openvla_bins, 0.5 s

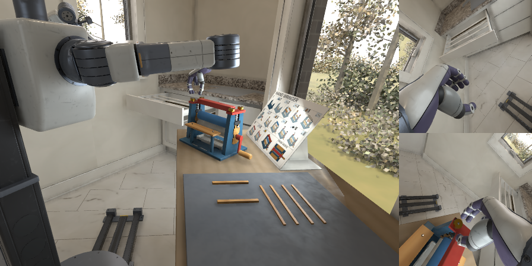R -18 -204 1027, -4 94 34, -78 -24 57, 36, tips 15 21 124, 24 72 125, 6 72 126, -10 41 66, -21 39 59. L -572 -398 1109, -5 94 35, -28 32 -90, 42, tips 15 -18 125, 21 -75 125, 4 -76 125, -12 -76 122, -27 -78 109. Base. Camera 1258, 4 -94 -35

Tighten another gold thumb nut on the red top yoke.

121 128 132 128 119 124 94 128 128 128 128 128 128 128 128 128 128 128 128 128 128 128 128 128 128 128 128 128 112 128 128 128 128 128 128 128 128 128 128 128 128 128 128 128 128 128 128
